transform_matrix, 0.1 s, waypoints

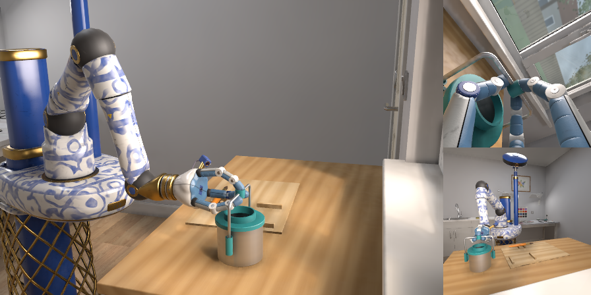R 648 66 151, 95 31 6, 24 -82 51, 17, tips 0 -20 147, 8 4 144, -18 9 147. Base. Camera 1257 -633 496, -66 71 -26, 73 68 -2
matrix: -0.211 0.240 0.948 0.648 0.471 -0.825 0.313 0.066 0.857 0.512 0.062 0.151; gripper: 0.017; thumb: 0.000 -0.020 0.147; index: 0.008 0.004 0.144; middle: -0.018 0.009 0.147
base: 0.000 0.000 0.000

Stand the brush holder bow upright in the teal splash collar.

matrix: -0.215 0.243 0.946 0.648 0.471 -0.823 0.319 0.066 0.856 0.514 0.063 0.146; gripper: 0.002; thumb: 0.000 -0.018 0.145; index: -0.001 -0.001 0.140; middle: -0.013 0.008 0.145
